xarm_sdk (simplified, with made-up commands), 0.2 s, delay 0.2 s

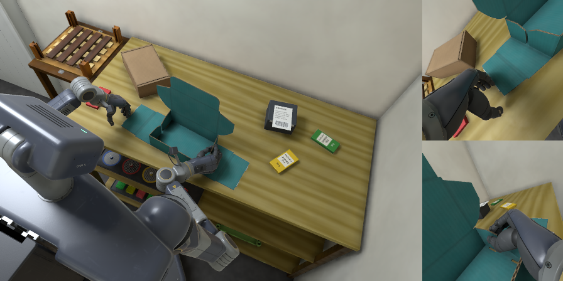R 503 -160 49, 92 8 -39, 18 -95 25, 0, tips 15 40 123, 21 53 126, 4 49 123, -12 47 122, -28 49 109. L 460 249 29, -17 0 -99, -95 28 16, 57, tips 15 -11 124, 20 -84 126, 4 -83 125, -12 -83 122, -27 -86 109. Base. Camera -66 -346 1053, 50 18 -85, 43 -90 7
right.set_servo_cartesian([502.9, -160.0, 48.6, 147.4, -62.6, 40.5])
right.set_gripper_position(0)
right.move_thumb(15.2, 39.9, 123.0)
right.move_index(21.3, 53.4, 126.3)
right.move_middle(4.3, 49.3, 122.7)
right.move_ring(-12.5, 47.3, 122.0)
right.move_little(-27.6, 49.0, 109.4)
left.set_servo_cartesian([460.2, 249.1, 29.2, 170.6, -2.9, -106.1])
left.set_gripper_position(504)
left.move_thumb(15.3, -11.2, 124.3)
left.move_index(20.2, -83.5, 126.0)
left.move_middle(4.2, -82.8, 125.3)
left.move_ring(-12.4, -83.4, 121.7)
left.move_little(-27.5, -85.5, 109.2)
base.move(0.0, 0.0, 0.0)

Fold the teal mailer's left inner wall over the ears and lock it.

right.set_servo_cartesian([502.8, -157.7, 47.3, 147.2, -62.5, 40.7])
right.move_thumb(16.1, 72.0, 105.9)
right.move_index(18.0, 22.5, 108.4)
right.move_middle(5.2, 38.5, 115.9)
right.move_ring(-12.4, 47.9, 121.9)
right.move_little(-27.8, 49.7, 109.2)
left.set_servo_cartesian([458.6, 240.8, 39.4, 174.8, -19.4, -106.3])
left.set_gripper_position(518)
left.move_thumb(14.6, -11.3, 124.4)
left.move_index(24.2, -86.5, 125.0)
left.move_middle(4.2, -82.5, 125.2)
left.move_ring(-12.4, -82.9, 121.7)
left.move_little(-27.2, -84.9, 109.2)
base.move(-0.1, 0.0, 0.0)
